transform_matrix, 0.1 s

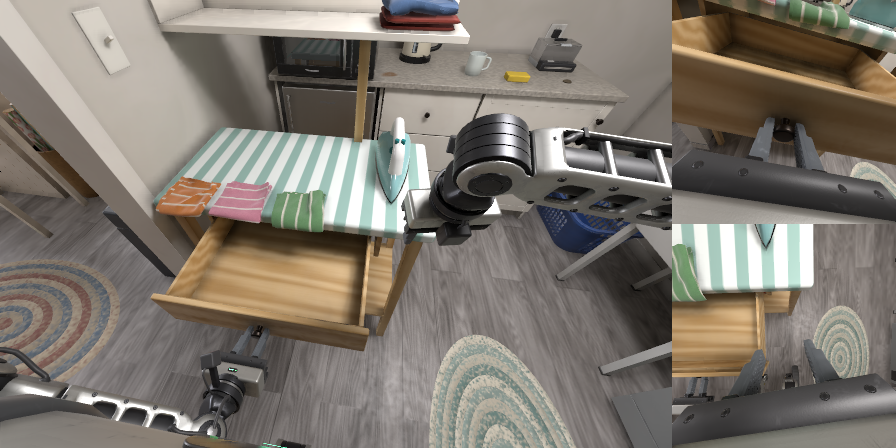R 408 -102 1018, 30 0 -95, 18 -98 5, 54. L 280 220 753, 91 -1 -41, -1 -100 0, 27. Base. Head 9 49. Camera 117 12 1355, 65 10 -75, 15 -99 0
right matrix: 0.936 0.181 0.303 0.408 0.188 -0.982 0.005 -0.102 0.299 0.053 -0.953 1.018; gripper: 0.054
left matrix: 0.410 -0.009 0.912 0.280 -0.005 -1.000 -0.008 0.220 0.912 -0.001 -0.410 0.753; gripper: 0.027
base: 0.000 0.000 0.000
head: 0.151 0.850

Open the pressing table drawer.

left matrix: 0.414 -0.009 0.910 0.274 -0.010 -1.000 -0.006 0.220 0.910 -0.007 -0.414 0.752; gripper: 0.018
